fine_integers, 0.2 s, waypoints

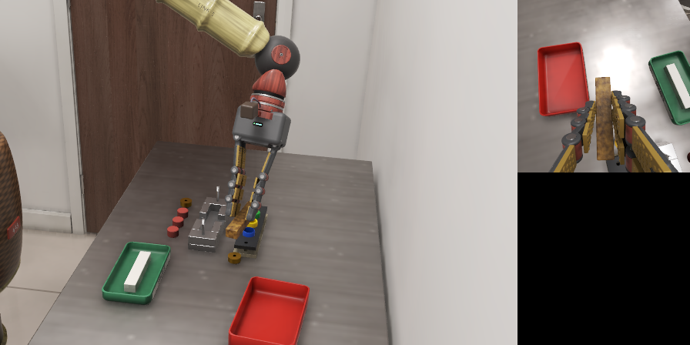R 732 -189 160, -14 -48 -87, -96 26 1, 21. Camera 821 -1221 747, -6 89 -45, 99 9 5
73169,-18879,15955,16340,-21363,4310,2131

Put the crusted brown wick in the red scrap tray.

75802,-24048,15764,15725,-21766,4271,1853
